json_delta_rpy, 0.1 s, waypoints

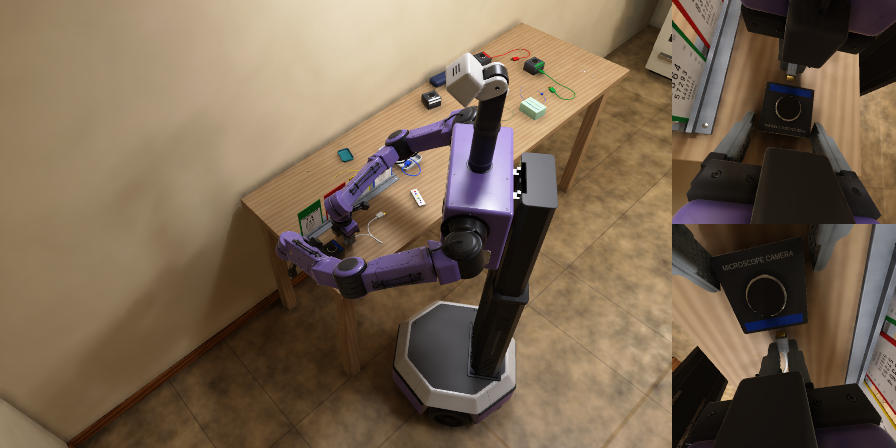R 438 -51 33, -10 -12 -99, 77 -63 -1, 15. L 505 32 34, -39 -47 -79, -77 64 0, 79. Base. Camera 150 1069 1523, 18 -61 -77, -98 -20 -7

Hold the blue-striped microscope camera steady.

{"right": {"position": {"x": 6.7, "y": 7.2, "z": -6.6}, "rotation": {"roll": -0.3, "pitch": -0.2, "yaw": 0.3}, "grip": 0.00}, "left": {"position": {"x": -1.6, "y": -1.9, "z": -3.4}, "rotation": {"roll": 0.1, "pitch": -0.3, "yaw": 0.3}, "grip": 0.85}, "base": {"forward": -0.3, "left": 0.0, "turn_left": 0.1}}
